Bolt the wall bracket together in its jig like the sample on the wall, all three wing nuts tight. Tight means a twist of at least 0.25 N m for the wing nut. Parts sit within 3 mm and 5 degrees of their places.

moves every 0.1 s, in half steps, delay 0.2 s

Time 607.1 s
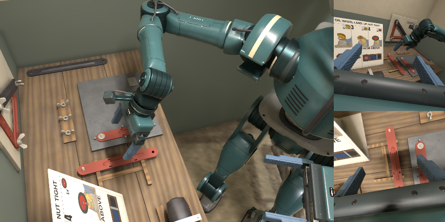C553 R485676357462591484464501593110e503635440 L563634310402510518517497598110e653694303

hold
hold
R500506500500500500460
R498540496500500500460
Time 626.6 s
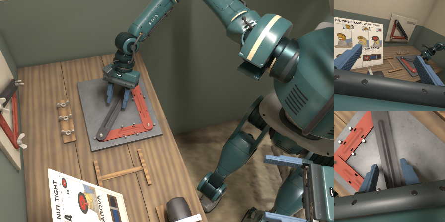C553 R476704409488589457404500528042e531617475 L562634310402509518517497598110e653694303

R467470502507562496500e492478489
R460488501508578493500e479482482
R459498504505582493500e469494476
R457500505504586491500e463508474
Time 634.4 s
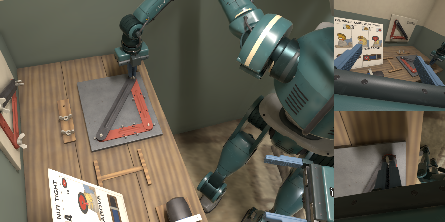C553 R486704444501600501590499545004e538605476 L563634310402509518517497598110e653694303

R499504498500500500515
R499504498500500500512
hold
hold
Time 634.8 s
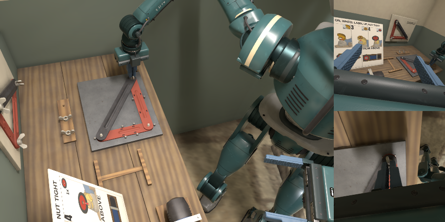C553 R486704443501600501590499544010e538605476 L563634310402509518517497598110e653694303

R500498496500498500524
R496496472
R491496450
R479498452500492500500
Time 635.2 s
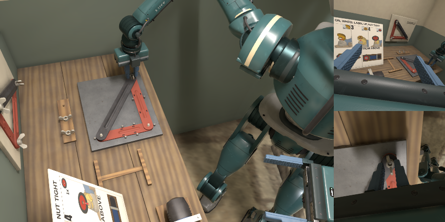C553 R486704443501600501590499544026e537605476 L563634310402509518517497598110e653694303

R467498472500486500500
R461500496498482501500
R463500515499480503500
R469500531501480502500
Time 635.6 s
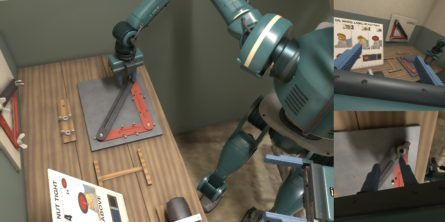C553 R481703434501600501586498550040e532608473 L563634310402509518517497598110e653694303

R477500537501482502500
R495500541500482500500e515500510
R517500536500480500500e527494517
R534500525500480500500
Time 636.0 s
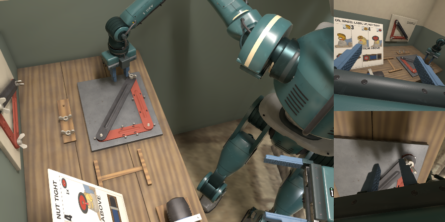C553 R475704440501600501579499562039e530610472 L562634310402509518517497598110e653694303

R542502511500482500500
R546502493502482499500
R543500474502482499500
R535500460502480499500
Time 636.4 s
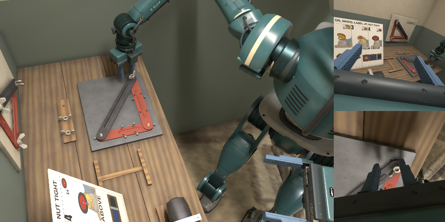C553 R482704444500600500569500572039e536608476 L562634310402509518517497598110e653694303

R521500455500480500500
R501502456499482498500
R482502462499482498500
R468500479500482500500
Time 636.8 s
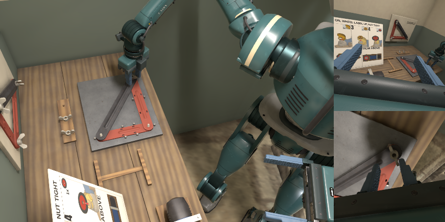C553 R488704437500600501558499582040e537606475 L563634310402509518517497598110e653694303

R459500495498482501500
R458500511498482501500
R462500523498480501500
R477500533501480502500
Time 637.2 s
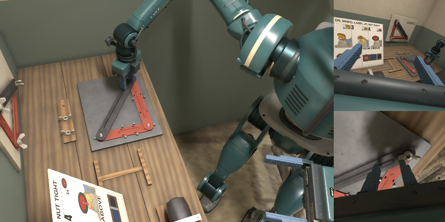C553 R482704433501600501546498589040e532609473 L563634310402509517517497598110e653694303

R499500539500482500500
R520500537500482500500e526492515
R533500532501482502500
R544502515500482500500
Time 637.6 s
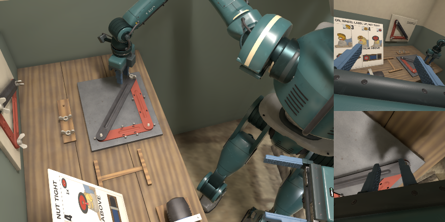C553 R479704440501600500533499594039e532609473 L563634310402509517517497598110e653694303

R551502498502480499500
R547502482502480499500
R541500471500482500500
R520500462500482500500
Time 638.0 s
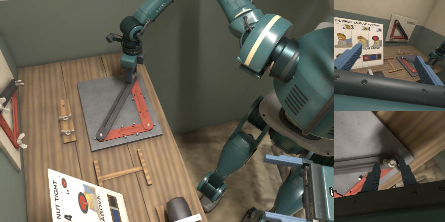C553 R487704442500600501519499598040e538606476 L562634310402510518517497598110e653694303

R502500458499482498500
R481500465499482498500
R466500475498480501500
R458500489498480501500
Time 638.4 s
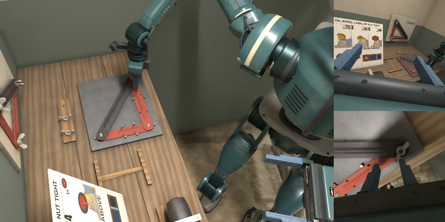C553 R491704435501600501506499600040e537606476 L563634310402509518517497598110e653694303

R455500501498482501500
R464500517500482500500e494516501
R481500536500482500500
R498500542501480502500
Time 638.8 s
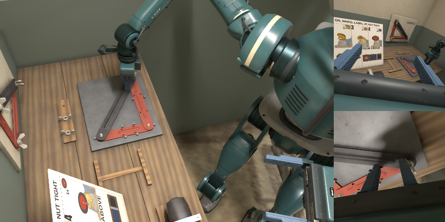C553 R482704433501600501492499600039e532609474 L563634310402509517517497598110e653694303

R514500543501480502500
R532500535501482502500
R546502523500482500500
R551502506502482499500
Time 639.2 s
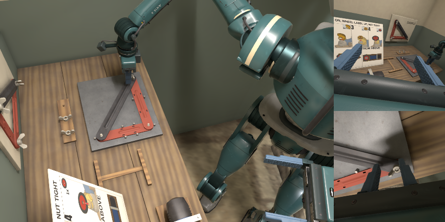C553 R483704441501600500477500597039e535609475 L562634310402509518517497598110e653694303

R549500494502482499500
R538500477500482500500
R522500465499482498500
R499502460499482498500
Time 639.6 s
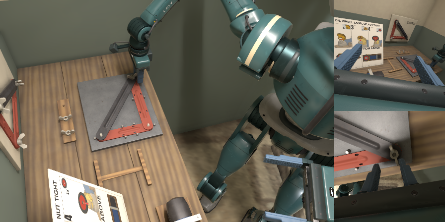C553 R493704442500600501464499593040e541605477 L562634310402509518517497598110e653694303

R480502463500480500500
R468500470500480500500e471524493
R462500480500482500500
R461500499498482501500
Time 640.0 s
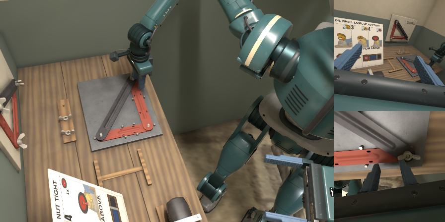C553 R492704435500600502451499587040e538606476 L563634310402509518517497598110e653694303

R465500519498480501500
R479500536500480500500
R492500543501482502500
R511500546501482502500
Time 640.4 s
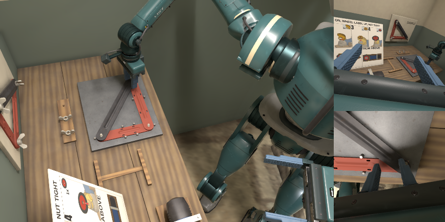C553 R485704435501600500439500579039e534609475 L563634310402509518517497598110e653694303

R529500541500482500500
R542500532502482499500
R544502522502484499500
R528502510500490500500
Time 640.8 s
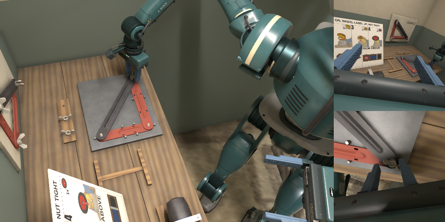C553 R488704443501600500429500570040e539607477 L562634310402509518517497598110e653694303

R510500501500496500500
hold
R502500499
R497500499500500500484
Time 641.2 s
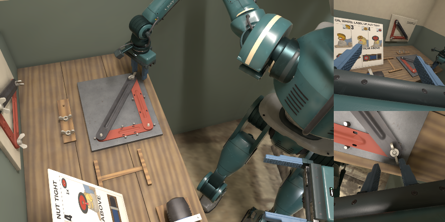C553 R493704445500600501424500565040e543604478 L562634310402510518517497598110e653694303

R476502493e486516499
R455502488500500500461
R463502490
hold
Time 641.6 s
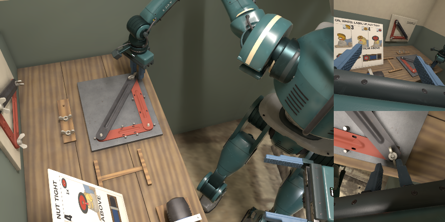C553 R490705444500600501424500565025e542606478 L563634310402509518517497598110e653694303

hold
hold
hold
R501500502500508500500
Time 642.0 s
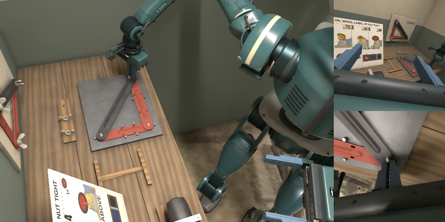C553 R486705444500600501424500565004e539608477 L562634310402509518517497598110e653694303

R500500500500542500500
R500500500500582500500
R499500498500600500500e496496497
R499500498500604500500
R499500498498604501500
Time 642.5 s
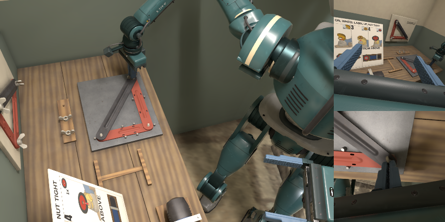C553 R486705444501600501448499585004e538607477 L563634310402509518517497598110e653694303

R499500498498602501500
R499500498500602500500e498496496
R499500498500604500500
R499500498498604501500
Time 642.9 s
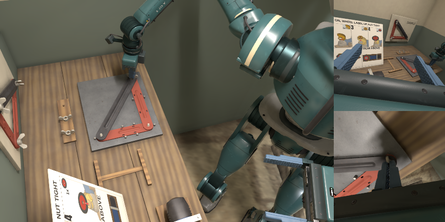C553 R486705444501600501523499597004e537605475 L563634310402509518517497598110e653694303

R499500498498598501500
R497500499500564500500e497498499
R497500499500526500500
R497500499498508501500
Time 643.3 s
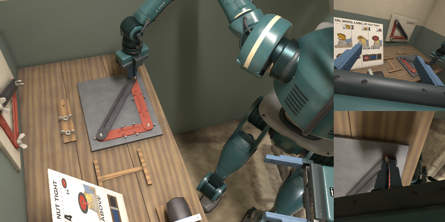C553 R486705444501600501582499557006e536603474 L563634310402509517517497598110e653694303

hold
R499500498500504500511
hold
R500500500
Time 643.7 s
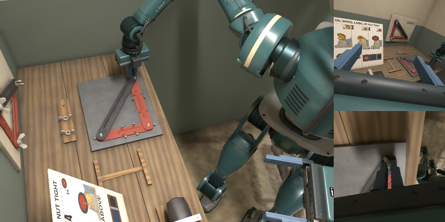C553 R486705444501600501588499548008e536604475 L563634310402509518517497598110e654694303

hold
R501496502
R501484502
R500470500500496500505
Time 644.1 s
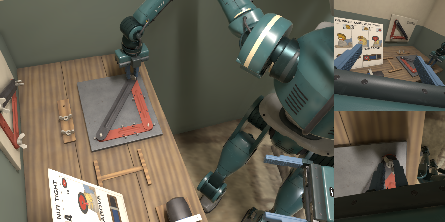C553 R486705443501600501588499547019e536604474 L563634310402509518517497598110e654694303

R494460494500486500500
R487458489500470500500
R477474478500444500500
R468492470500422500500
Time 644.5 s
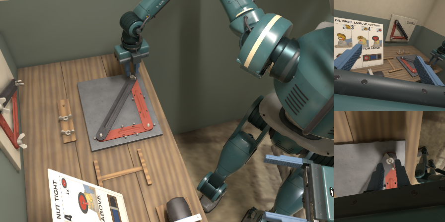C553 R486699443501600501586499551024e539602475 L563634310402509518517497598110e654694303

R461500462500406500500e467534493
R459500461501398502500e466538491
R456500460499394503500e464538488
R459500461499394503500
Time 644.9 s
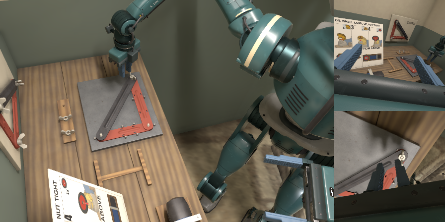C553 R479696437501600501548499588024e534606474 L562634310402510517517497598110e654694303

R459500461501394502500
R458500459501394502500
R458500459500394500500
R458500459500394500500
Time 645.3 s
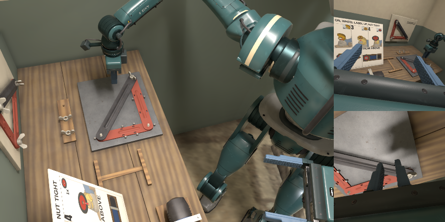C553 R470696428499600500471500596024e526613471 L563634310402509517517497598110e653694303

R458500459501392502500
R459500461499392503500
R459502461498394501500
R458502459500394500500
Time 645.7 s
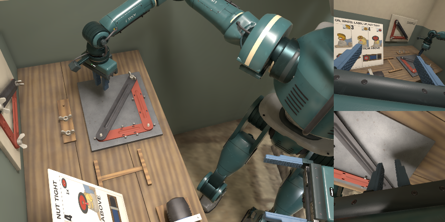C553 R461696419500600500412500547024e518620464 L563634310402509517517497598110e653694303

R459504461501396502500
R459508461501394502500
R459508461501394502500
R459510461501394502500
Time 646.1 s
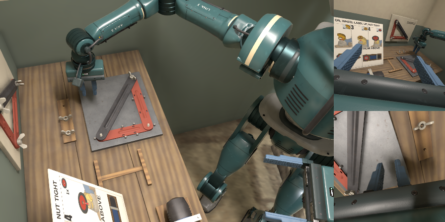C553 R452696411501600499405501470024e511629456 L562634310402510517517497598110e653694303

R458508459501394502500e472530440
R459508461501394502500e472522436
R459508463501400502500
R465510469501414502500
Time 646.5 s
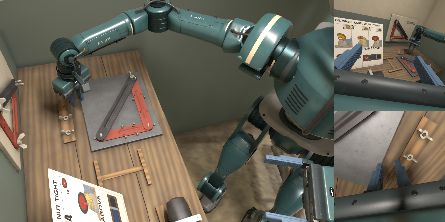C553 R443698402502600500454501411024e504637444 L563634310402510517517497598110e653694303

R474506478499436503500
R485504485501460502500
R493502495501482502500
hold
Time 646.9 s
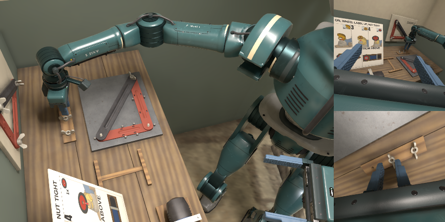C553 R436700395501600501516501401024e501640431 L562634310402510517517497598110e653694303

hold
hold
R499516498
R499534498
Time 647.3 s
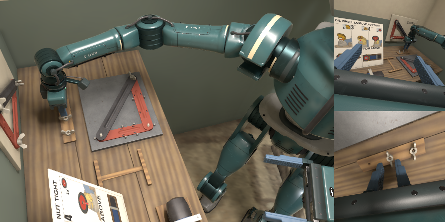C553 R435700394500600502524501403024e500640430 L563634310402509518517497598110e653694303

R499540498
R500534500
R500522500
R500510500500500500476
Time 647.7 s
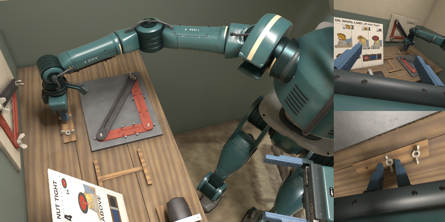C553 R434707394501600501524501403024e500642429 L562634310402510518517497598110e653694303

R500504500
hold
hold
hold
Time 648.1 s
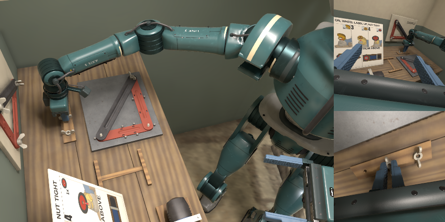C553 R435709394501600501524501403006e500643428 L563634310402509518517497598110e653694303

hold
R500496500
R500484500
R502466499
R512446501
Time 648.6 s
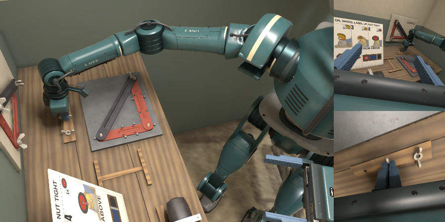C553 R435709394501600501524501403004e500643428 L563634310402509518517497598110e653694303

R527436499500502500500
R555450497500506500500
R582472497500508500500
R606490495499510498500
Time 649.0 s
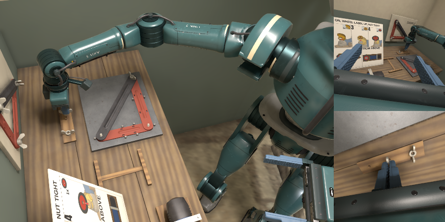C553 R437699394500600502523502403004e501639433 L562634310402509518517497598110e653694303

R620498494498512496500
R624502494499514498500
R626502493499514498500
R626502493499514498500
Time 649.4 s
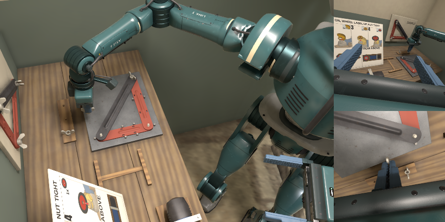C553 R459695393499600501516501401004e507632450 L562634310402509518517497598110e653694303

R626504493499514498500
R618506495499512498500
R605506496499510498500e519490522
R575506496501508497500e510496510
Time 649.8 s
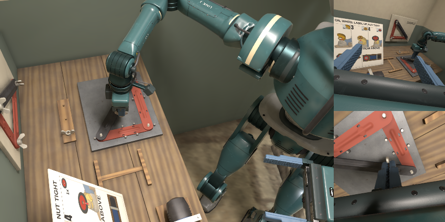C553 R485695392499600501505501400004e514625460 L563634310402509518517497598110e653694303

R546504496499506498500e505498504
R522504499
hold
hold
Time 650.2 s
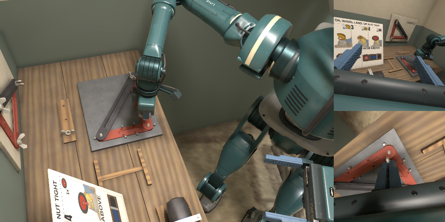C553 R502696392500600501499501400004e517623463 L563634310402510518517496598110e653694303

hold
R500506500
R502512499
R504522498
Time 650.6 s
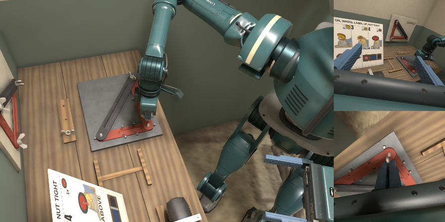C553 R503696392500600500499500400004e517622464 L563634310402509518517497598110e653694303

R506530499
R504526500
R503518501
R502512499
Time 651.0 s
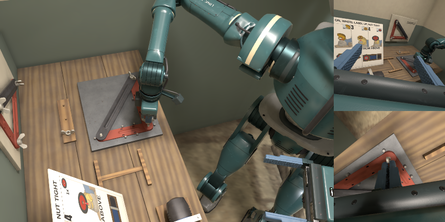C553 R504701392500600500499500400004e516623463 L563634310402509518517497598110e653694303

R502510499
R500510500
R498510501500508500500
R500506500500546500500
